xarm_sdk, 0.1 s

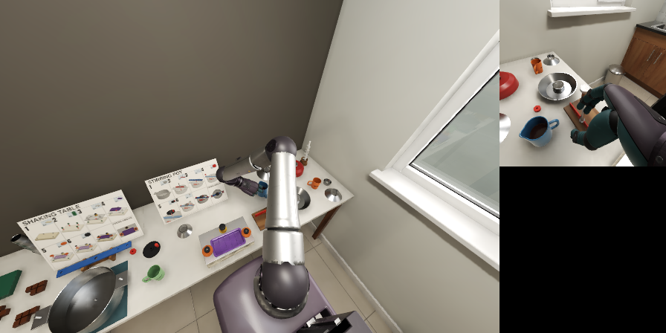R 525 -183 229, 29 -43 -86, -82 -57 0, 37, tips 15 21 125, 24 73 126, 6 73 125, -10 40 66, -21 39 60. Base. Camera 16 116 990, 63 -32 -71, -46 -89 0
arm.set_servo_cartesian([525.0, -183.1, 229.0, 179.8, -31.2, -54.9])
arm.set_gripper_position(323)
arm.move_thumb(14.9, 21.1, 124.6)
arm.move_index(24.2, 72.7, 125.6)
arm.move_middle(6.1, 72.6, 125.2)
arm.move_ring(-9.8, 39.8, 66.0)
arm.move_little(-21.0, 39.2, 59.6)
base.move(0.0, 0.0, 0.0)

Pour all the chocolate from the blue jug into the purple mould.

arm.set_servo_cartesian([547.2, -234.4, 195.0, 180.2, -35.7, -32.6])
arm.set_gripper_position(320)
arm.move_thumb(14.5, 21.5, 124.8)
arm.move_middle(6.9, 73.1, 125.4)
arm.move_ring(-10.0, 39.8, 65.3)
arm.move_little(-21.5, 39.2, 59.2)
